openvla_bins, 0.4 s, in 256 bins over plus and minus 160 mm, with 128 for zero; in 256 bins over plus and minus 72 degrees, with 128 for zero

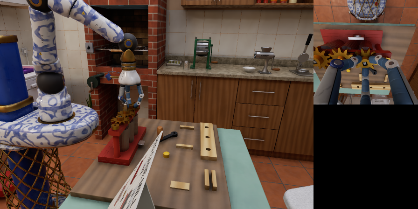R -112 -1 895, 0 94 33, 64 -25 73, 22, tips 0 -19 146, 14 9 146, -18 10 146. Base. Camera 496, 1 -94 -35

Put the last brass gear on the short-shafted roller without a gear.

128 126 126 128 128 128 44 128 116 133 142 137 136 112 139 137 128 128 128
